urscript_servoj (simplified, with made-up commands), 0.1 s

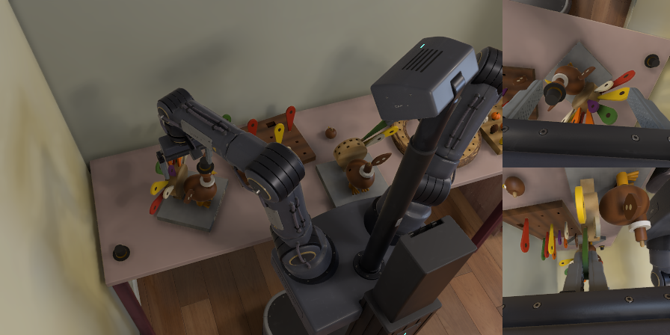R joints 30 13 -15 109 32 80 -140, 336 -294 222, 12 80 -58, -99 15 0, 6. L joints 80 -7 59 95 -13 82 -20, 343 380 341, 0 0 -100, 0 100 0, 110. Torso joints 526. Base. Camera -413 538 1318, 55 -25 -79, -42 -91 0
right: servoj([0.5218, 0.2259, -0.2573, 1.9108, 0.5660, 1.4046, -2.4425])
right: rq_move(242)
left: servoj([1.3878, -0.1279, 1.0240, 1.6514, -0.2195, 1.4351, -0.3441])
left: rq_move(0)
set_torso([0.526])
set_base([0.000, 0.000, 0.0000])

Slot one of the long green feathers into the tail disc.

right: servoj([0.5119, 0.2295, -0.2523, 1.9316, 0.5636, 1.3684, -2.4420])
right: rq_move(255)
left: servoj([1.3877, -0.1269, 1.0251, 1.6494, -0.2203, 1.4371, -0.3432])
set_base([0.000, 0.000, 0.0003])
